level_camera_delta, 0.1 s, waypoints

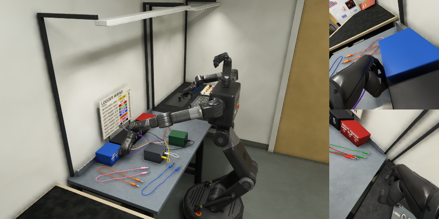R 202 947 2227, 0 100 0, -95 0 32, 16, tips 17 25 106, 17 69 107, 6 44 74, -10 40 66, -22 39 60. L -314 1097 1564, -24 97 8, 31 0 95, 1, tips 15 -35 105, 18 -57 108, 7 -46 62, -10 -44 56, -22 -42 51. Base. Camera 1947, 0 43 90, 100 1 0

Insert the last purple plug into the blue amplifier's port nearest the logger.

R500500500500500500501t500500500i500500500m500500501r500500500l500500500 L500500500500500500503t500503500i500498500m500500500r500501500l501500500 B500500500
